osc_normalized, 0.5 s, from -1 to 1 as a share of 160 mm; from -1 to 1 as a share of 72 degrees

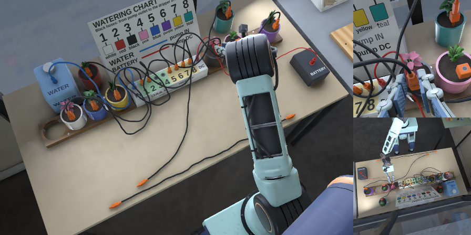R 640 -225 156, 71 0 -70, 1 -100 1, 21. Base. Camera 47 268 1200, 36 -18 -92, -45 -89 -1

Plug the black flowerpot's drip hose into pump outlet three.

[-0.399, 0.049, 0.384, 0.004, -0.004, -0.002, 0.66, 0.000, 0.000, 0.000]
